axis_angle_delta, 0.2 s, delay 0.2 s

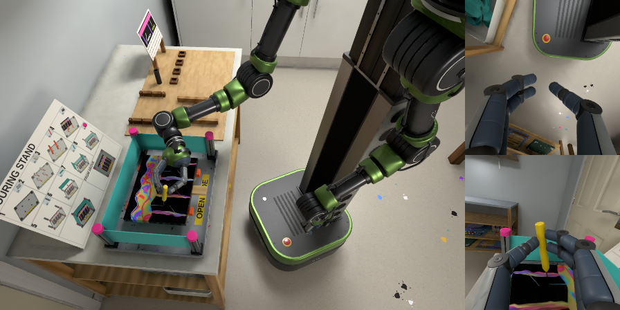R 611 36 988, 53 85 -3, 82 -51 24, 7, tips 0 -13 145, 12 11 146, -12 11 145. L 147 223 672, 4 0 -100, -100 0 -4, 20, tips 0 19 145, 12 -18 146, -12 -18 146. Base. Camera 565 503 1748, -20 -54 -82, -93 37 -2

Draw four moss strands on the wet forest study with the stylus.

right position: -0.1 -0.4 1.6; rotation: 0.20 0.14 -0.97 0.2; gripper: 0.0; thumb: 0.0 2.8 -1.6; index: 0.0 -2.5 -1.4; middle: 0.0 -2.6 -1.4
left position: 0.0 0.0 0.0; gripper: 2.0; thumb: 0.0 0.0 0.1; index: 0.0 0.0 0.1; middle: 0.0 0.0 0.1
base: 0.0 0.0 0.0
